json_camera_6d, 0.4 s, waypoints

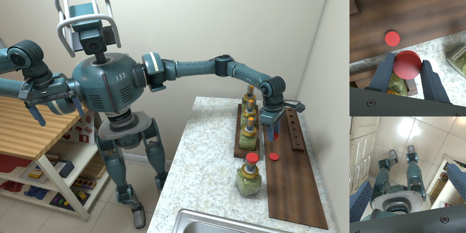R -366 1 661, 11 78 61, -95 26 -16, 110. L 389 72 805, 24 84 49, -70 50 -51, 39. Base. Camera 761, -11 -78 -61
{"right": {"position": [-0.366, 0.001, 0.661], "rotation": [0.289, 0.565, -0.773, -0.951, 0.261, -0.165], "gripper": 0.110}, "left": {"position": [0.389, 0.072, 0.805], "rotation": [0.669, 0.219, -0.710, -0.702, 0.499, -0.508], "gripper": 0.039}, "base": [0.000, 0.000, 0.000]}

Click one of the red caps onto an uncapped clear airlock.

{"right": {"position": [-0.366, 0.001, 0.661], "rotation": [0.289, 0.564, -0.773, -0.951, 0.261, -0.165], "gripper": 0.110}, "left": {"position": [0.342, -0.005, 0.813], "rotation": [0.537, 0.213, -0.816, -0.801, 0.432, -0.414], "gripper": 0.028}, "base": [0.000, -0.001, 0.000]}
